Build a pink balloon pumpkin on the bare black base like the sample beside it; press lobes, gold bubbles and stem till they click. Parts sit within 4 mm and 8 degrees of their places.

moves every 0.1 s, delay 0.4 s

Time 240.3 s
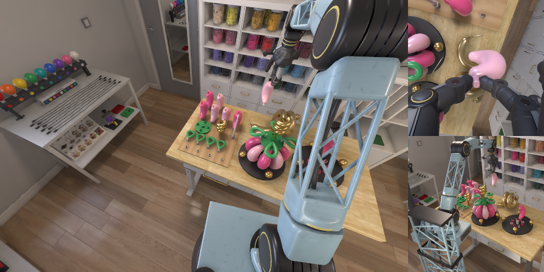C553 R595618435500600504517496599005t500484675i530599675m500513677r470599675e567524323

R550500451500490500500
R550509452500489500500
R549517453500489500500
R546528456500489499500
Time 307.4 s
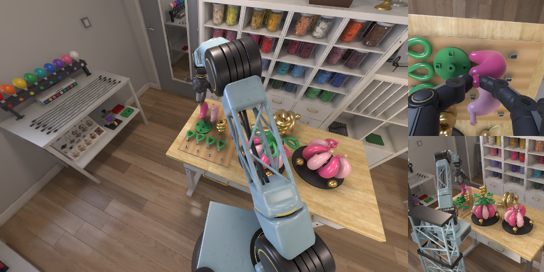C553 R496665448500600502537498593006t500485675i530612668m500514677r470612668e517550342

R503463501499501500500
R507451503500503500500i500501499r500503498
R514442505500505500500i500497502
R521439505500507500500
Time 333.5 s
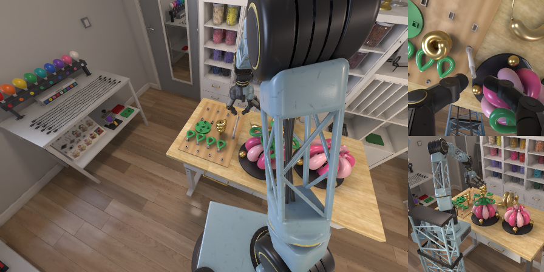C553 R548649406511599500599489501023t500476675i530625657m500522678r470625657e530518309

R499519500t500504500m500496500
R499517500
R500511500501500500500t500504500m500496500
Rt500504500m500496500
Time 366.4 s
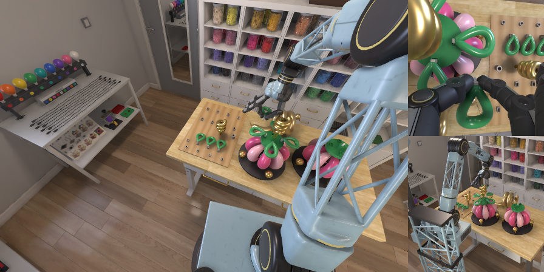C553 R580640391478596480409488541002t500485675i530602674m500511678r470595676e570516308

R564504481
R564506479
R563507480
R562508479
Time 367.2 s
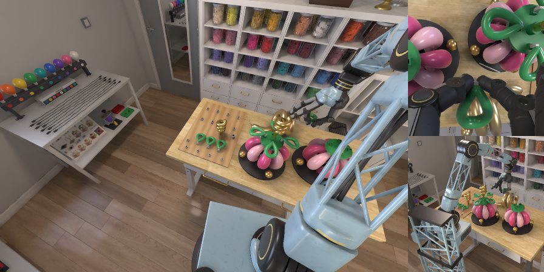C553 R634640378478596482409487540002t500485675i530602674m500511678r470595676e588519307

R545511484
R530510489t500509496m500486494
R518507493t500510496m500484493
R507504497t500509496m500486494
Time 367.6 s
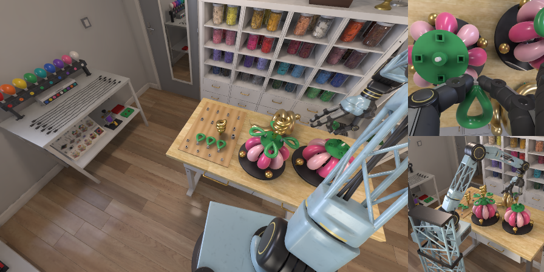C553 R660644369478596483409487540002t500485675i530603674m500511678r470595676e600524308

Rt500506498m500491497
Rt500504499m500493498
Ri500506496r500502499
R500500500
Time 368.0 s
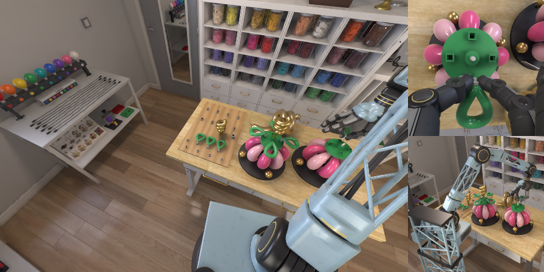C553 R672648365479596483409487540002t500485675i530603673m500511678r470594677e608529310

R500502501r500503499
R501503501
R501504501500501501500
R502504501
R501504501
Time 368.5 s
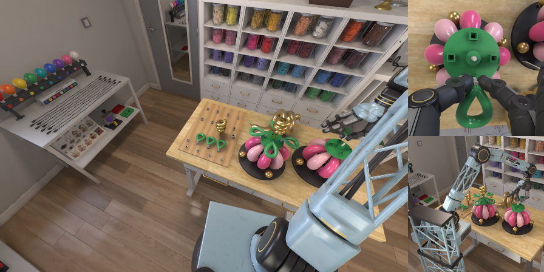C553 R672648365479596483409488540004t500484676i530604673m500511678r470596676e608529310

R500504500
R500505500
R500506500
R500506500
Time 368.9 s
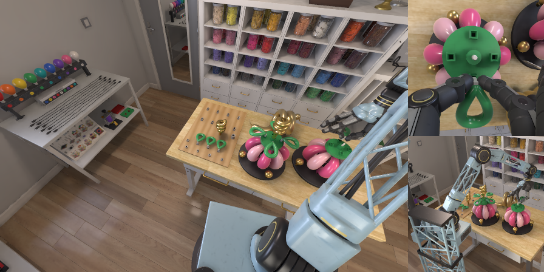C553 R672649366478596483410487541004t500484676i530604673m500511678r470598675e609530311

R500506500
R500505499
R500504499
R500504500
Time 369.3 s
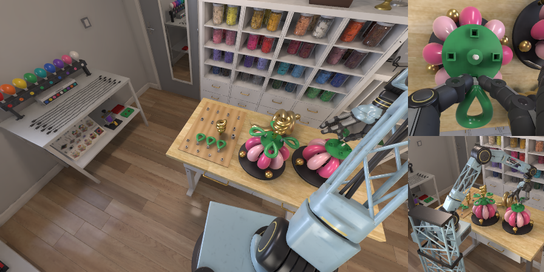C553 R672651366478596483410487541004t500484676i530604673m500511678r470598675e610530311

R500505500
hold
Rt500506498m500491496
Rt500507497m500489495r500499500
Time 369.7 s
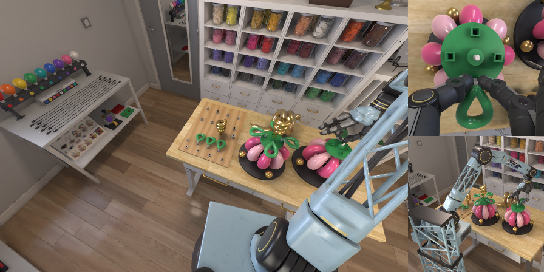C553 R672653366478596483410487541004t500484676i530604673m500511678r470598675e610531312

Rt500508497m500487495
R499502500t500507497m500488495r500499500
Rt500503499i500502499m500495498
R499501500t500499500i500501500m500501500r500501500
R500500500
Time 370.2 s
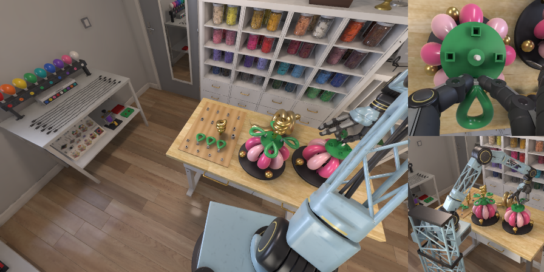C553 R672654366478596483410487541003t500485675i530604673m500511678r470597676e610531312

Rt500499500m500501500
R499500500t500498500i500499501
Rt500497500i500501499m500503500r500503498
Rt500492500i500507496m500508499r500509495
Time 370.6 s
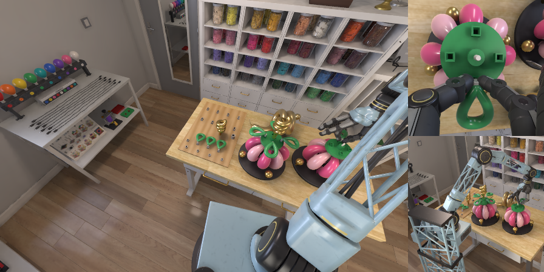C553 R672654366478596483410487541005t500484675i530605672m500512678r470597675e610531312

Rt500490501i500513491m500509500r500516490
Ri500514490m500506500r500518489
R500499500t500497500i500511492r500516489
Rt500501500i500507494r500512491
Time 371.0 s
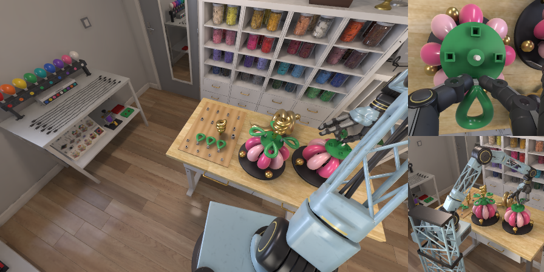C553 R672654366478596483410487541008t500483675i530604673m500514678r470598675e610531312

Rr500507494
R500498500i500505495
R500493500r500503497
R499488500
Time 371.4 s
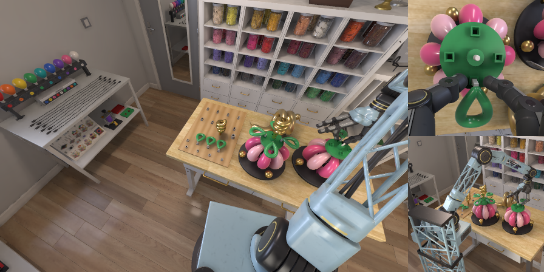C553 R672654366478596483410487541024t500474676i530619662m500521678r470619662e610531312

R495484501r500501499
R487483503r500503497
R472481507r500504496
R458480511
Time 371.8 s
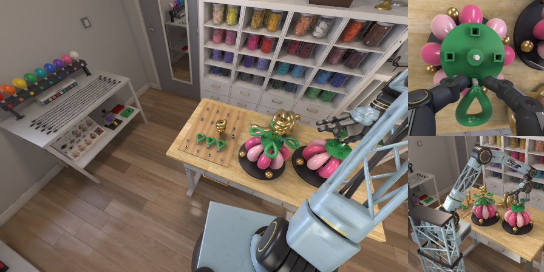C553 R672652366478596483410487541022t500476676i530623658m500521678r470623658e609530311

R446478515r500504496
R440479517r500503497
R437481518
R437483518499500501500e468487494
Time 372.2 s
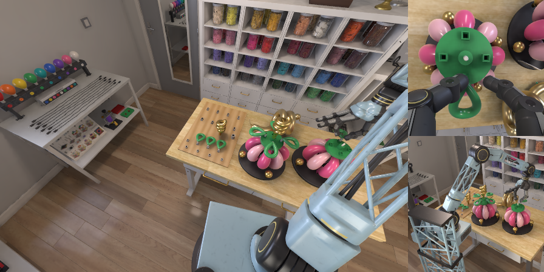C553 R666646367478596483410487541022t500476676i530624657m500521678r470622659e605527309

R436485519
R436489520r500503497
R436494520
R437500520
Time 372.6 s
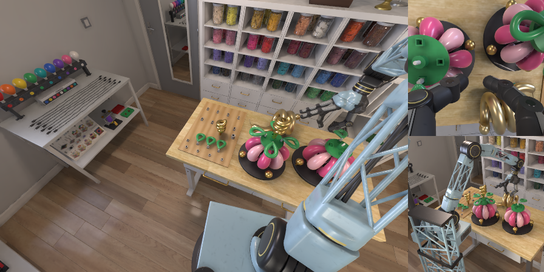C553 R643638374479596483410487541022t500476676i530624657m500521678r470621660e592519305

R437508521499500501500r500503497
R437514520
R438518520
R438518517r500503497
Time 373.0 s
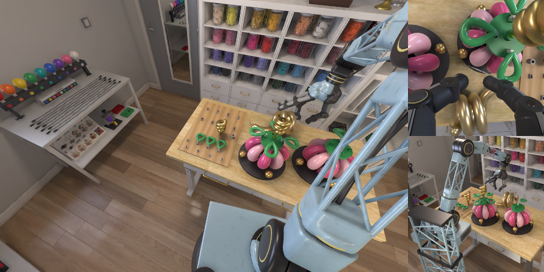C553 R616633381479596482410488541022t500476676i530624657m500521678r470620661e581515303

R436518514500499500500
R436517512r500503497
R435516510500500501500r500507494e479504512
R436518507500500501500
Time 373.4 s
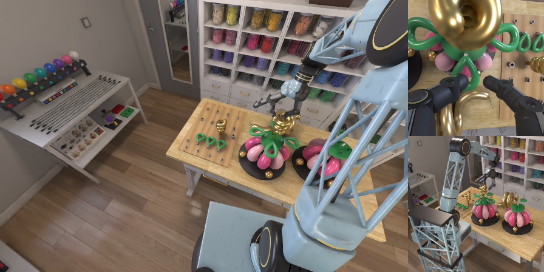C553 R586639391478596481410488541022t500476676i530624657m500521678r470619662e572516308

R436520504
R437523502500500501500
R438526500
R440529500
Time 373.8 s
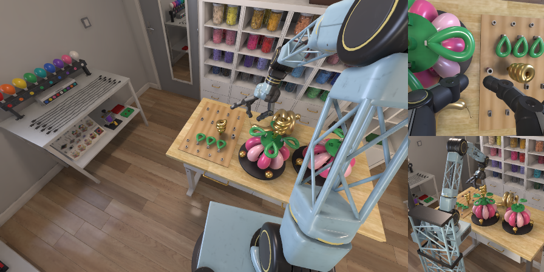C553 R563645395479596480409488541022t500476676i530624657m500521678r470618663e566517311

R441532499500500500500
R443535498
R445538497500500501500e475518522
R446541497
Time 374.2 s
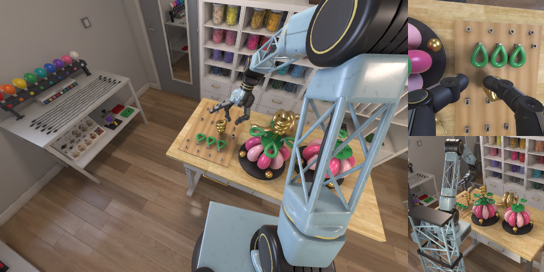C553 R536655396478595479409488541022t500476676i530624657m500521678r470625657e558520317

R449544498
R454544498
R464542499
R476537499
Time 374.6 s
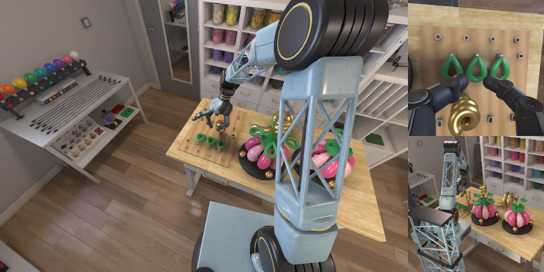C553 R512669395478595478409489541022t500476676i530624657m500521678r470625657e548526326

R488527499
R496516500
R499506500
R500502500500500500500
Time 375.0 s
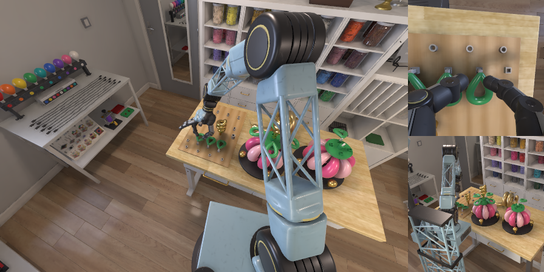C553 R492689394478595478409489541022t500476676i530624657m500521678r470625657e537539338

hold
hold
R501505500
R500511500t500502500m500498500
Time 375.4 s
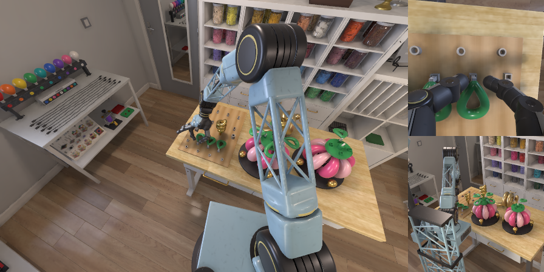C553 R489695394478595478409488541022t500476676i530624657m500521678r470625657e536541340

R500516500t500505500m500495500
R500514500
R500509500t500505500m500495500
Rt500505500m500495500
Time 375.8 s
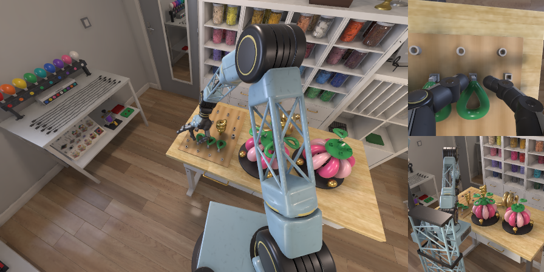C553 R490697394478595478409489541022t500476676i530624657m500521678r470625657e536543342

Rt500505500m500495500
Rt500505500m500495500
Rt500499500m500495500
Rt500503499i500499501m500495498r500499501
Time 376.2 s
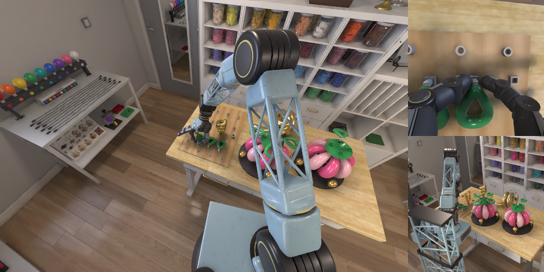C553 R489702394478595478409489541013t500481676i530624657m500517678r470625657e536545343

Rt500507497i500496504m500490495r500496503
R501500500499501500500t500512495i500493506m500485492r500492507
Ri500492506m500486493r500492507
R500500500500500500500t500512496i500492506m500486494r500492506
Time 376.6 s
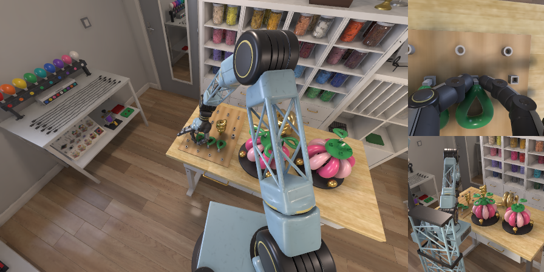C553 R489702394478595478409489541007t500483676i530624657m500513679r470625657e536545344

R500498500t500506498i500492506m500493498r500492506
R500494500t500505498i500492505m500494498r500492505
R501488500i500492505r500492505
R502481499500503500500i500492505r500493504e500487489
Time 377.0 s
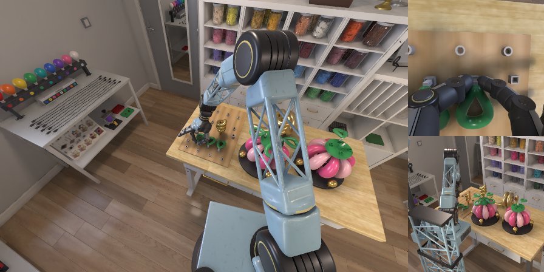C553 R489702394478595477410489542003t500485676i530618662m500511677r470619662e536545344

R506475497500507500500i500492504r500493504e503481483
R513465493500517500500i500493504r500494503e509471473
R522455490500526500500i500493504r500494503e517461462
R527449487500532500500t500506498i500495503m500492497r500495502e521457455
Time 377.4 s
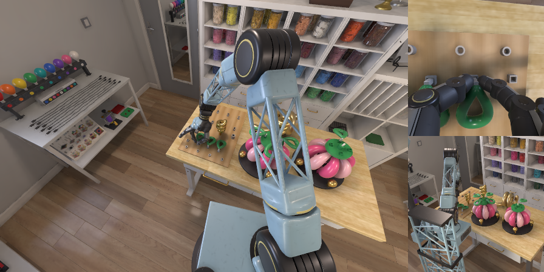C553 R490700394478595478410489541004t500485676i530609668m500512678r470609669e536544342

R528450487500533500500t500507498i500496502m500490496r500495502
R528451488500534500500t500508497i500497502m500488495r500496502
R530451488500535500500t500509496i500497501m500487494r500497502
R532450487499535500500t500511496m500484493
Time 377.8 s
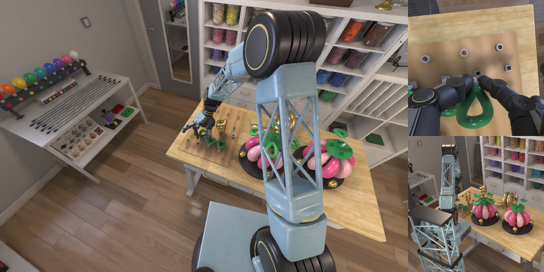C553 R496683391473595485425489565004t500485676i530600674m500512678r470601673e542528326

R535451487499536500500t500511495m500483492r500498501
R536452488499536499500
R537454489500536499500
R538455490500535499500
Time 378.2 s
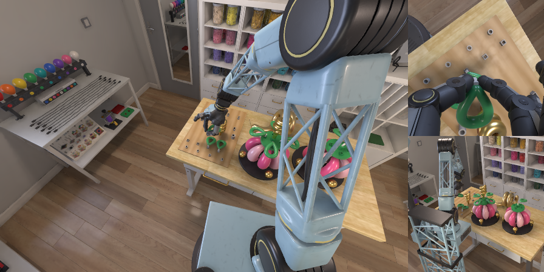C553 R506665387469595499460488591003t500485676i530596676m500511678r470597675e546516309

R540458491499535499500
R541461491499534499500
R542464492499533499500
R544466493499534499500
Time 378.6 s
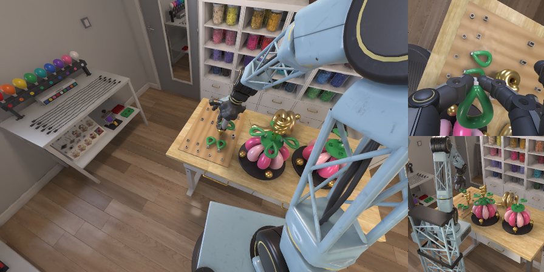C553 R521645382473595514511488599002t500486675i530595676m500511678r470594676e550505284

R546468493499535498500
R548470493499535498500
R550472493499536498500
R555475493499538499500
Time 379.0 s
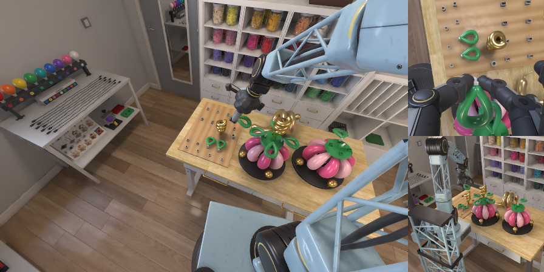C553 R538628379482595525557489581002t500486675i530595676m500511678r470594676e555501263

R560478493499541499500
R564482492499542499500
R566487492499542498500
R567494492498542498500
